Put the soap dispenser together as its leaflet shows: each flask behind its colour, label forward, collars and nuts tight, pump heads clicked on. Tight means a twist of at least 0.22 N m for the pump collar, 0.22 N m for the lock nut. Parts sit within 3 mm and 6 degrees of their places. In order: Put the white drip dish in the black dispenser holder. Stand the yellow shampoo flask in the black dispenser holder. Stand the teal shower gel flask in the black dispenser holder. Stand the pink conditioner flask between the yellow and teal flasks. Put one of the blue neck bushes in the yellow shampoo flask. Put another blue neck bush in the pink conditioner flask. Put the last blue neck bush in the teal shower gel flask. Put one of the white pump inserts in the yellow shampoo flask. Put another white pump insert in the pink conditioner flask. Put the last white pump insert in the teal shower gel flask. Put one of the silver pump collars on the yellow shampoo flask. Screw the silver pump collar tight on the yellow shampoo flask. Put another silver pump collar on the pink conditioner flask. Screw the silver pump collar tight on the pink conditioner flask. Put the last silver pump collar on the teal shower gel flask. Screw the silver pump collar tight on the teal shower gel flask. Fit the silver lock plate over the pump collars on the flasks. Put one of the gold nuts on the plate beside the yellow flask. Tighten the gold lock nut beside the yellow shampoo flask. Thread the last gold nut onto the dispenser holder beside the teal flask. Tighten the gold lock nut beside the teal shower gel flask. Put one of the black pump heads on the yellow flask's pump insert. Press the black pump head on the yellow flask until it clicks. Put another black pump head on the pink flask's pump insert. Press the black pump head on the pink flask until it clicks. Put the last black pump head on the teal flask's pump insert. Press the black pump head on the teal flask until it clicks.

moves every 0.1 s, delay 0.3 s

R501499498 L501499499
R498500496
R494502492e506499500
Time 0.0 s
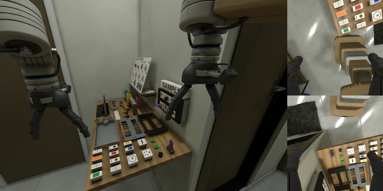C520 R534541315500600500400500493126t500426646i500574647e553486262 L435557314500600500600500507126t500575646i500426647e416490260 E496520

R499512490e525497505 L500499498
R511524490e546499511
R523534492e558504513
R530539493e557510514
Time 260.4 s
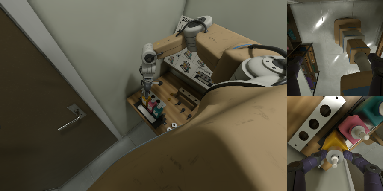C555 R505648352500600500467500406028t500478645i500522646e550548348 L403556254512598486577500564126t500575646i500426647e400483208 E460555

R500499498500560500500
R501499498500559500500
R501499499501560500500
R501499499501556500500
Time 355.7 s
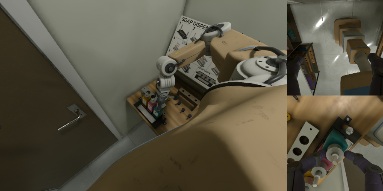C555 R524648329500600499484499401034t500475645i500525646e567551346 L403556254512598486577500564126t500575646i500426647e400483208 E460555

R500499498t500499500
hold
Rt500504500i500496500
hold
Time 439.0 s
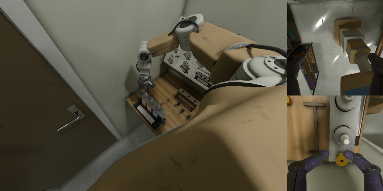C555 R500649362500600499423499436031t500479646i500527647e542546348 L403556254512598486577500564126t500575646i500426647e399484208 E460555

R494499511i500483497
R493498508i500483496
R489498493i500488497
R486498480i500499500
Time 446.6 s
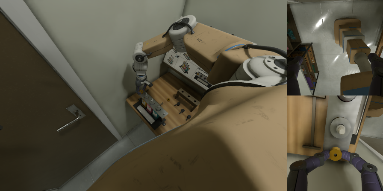C555 R495650362500600500431500428017t500483645i500517646e536547347 L403557254512598486577500564126t500575646i500426647e399484208 E460555

R500497499500505500500
R500498498500505500500
R500498498501505500500
R500497498501505500500
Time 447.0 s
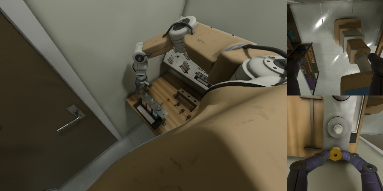C555 R495650362500600500426500433017t500483645i500517646e536547347 L403557254512598486577500564126t500575646i500426647e399484208 E460555

R501498499500505500500
R501498499500505500500
R500498498500505500500
R500498498500506500500
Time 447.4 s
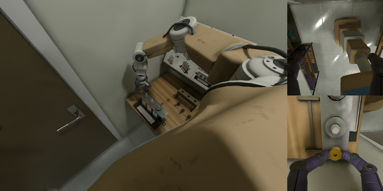C555 R495650361500600500421500438017t500483645i500517646e537548347 L403557254512598486577500564126t500575646i500426647e399484208 E460555

R500498498500505500500
R501498498500498500500
hold
hold
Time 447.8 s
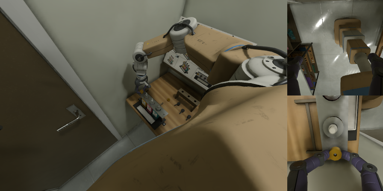C555 R495650362500600500417500444017t500483645i500517646e537548347 L403557254512598486577500564126t500575646i500426647e399484208 E460555

hold
hold
R500498499500504500500
R500498499500508500500
R500498498501510500500
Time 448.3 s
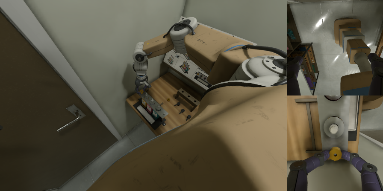C555 R495650362500600500419500442017t500483645i500517646e537548347 L403557254512598486577500564126t500575646i500426647e399484208 E460555

R501498498501509500500
R501498498500506500500
hold
hold
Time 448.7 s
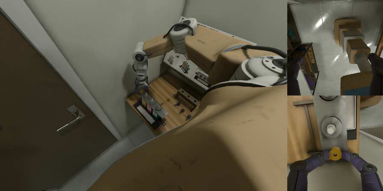C555 R495650362500600500413500450017t500483645i500517646e538549347 L403556254512598486577500564126t500575646i500426647e399484208 E460555

R500498499500504500500
R500498499500507500500
R500498498500508500500
R500498498500508500500
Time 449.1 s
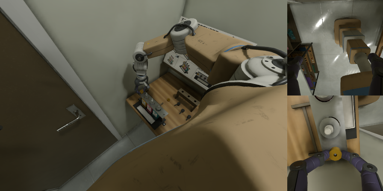C555 R495650362500600500412500453017t500483645i500517646e538549347 L403557254512598486577500564126t500575646i500426647e399484208 E460555

hold
hold
hold
hold
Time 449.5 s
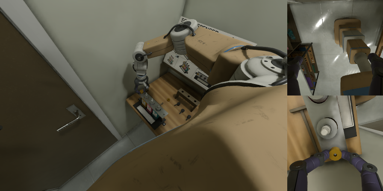C555 R495650362500600499407500462018t500483645i500517646e538550347 L403557254512598486577500564126t500575646i500426647e399484208 E460555

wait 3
R499498498500505500500
R499498498500509500500
hold
R500498498501503500500
hold
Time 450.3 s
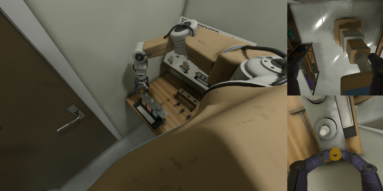C555 R495650362500600499406500465018t500483645i500517646e538550347 L403557254512598486577500564126t500575646i500426647e399484208 E460555

hold
Rt500520491i500470485
Rt500507497i500489496
Rt500499500i500501500
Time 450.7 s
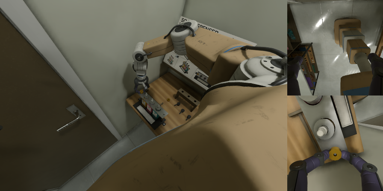C555 R495650362500600500405500470018t500483645i500517646e538550347 L403557254512598486577500564126t500575646i500426647e399484208 E460555

Rt500497500i500503500
Rt500496500i500505500
Rt500493500i500508500
Rt500493500
Rt500496500i500504500
R501497498
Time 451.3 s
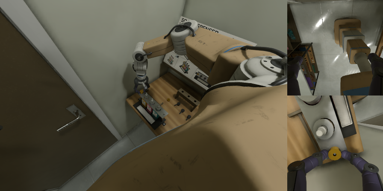C555 R495650362500600500404500470025t500479646i500520646e538550347 L403557254512598486577500564126t500575646i500426647e399484208 E460555

R501490499500501500500
R502483499
R509482499500503500500
R519485499500506500500
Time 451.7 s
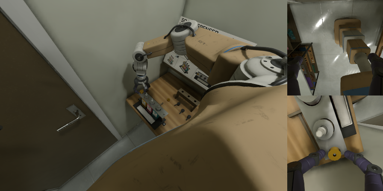C555 R495650361500600500404500471037t500473646i500526646e538550347 L403557254512598486577500564126t500575646i500426647e399484208 E460555

R534492500500510500500
R546497501499513500500
R551503501499514500500e541499499
R550508501500514499500e538500496
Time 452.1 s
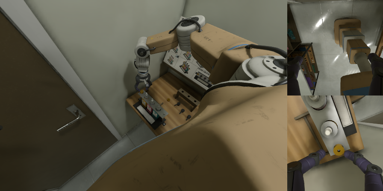C555 R499644362500600500403500475036t500473646i500526646e544546348 L403557254512598486577500564126t500575646i500426647e399484208 E460555

R549513501500515499500e537504493
R550517500500515500500e534506492
R546520501500514500500
R543524500500514500500
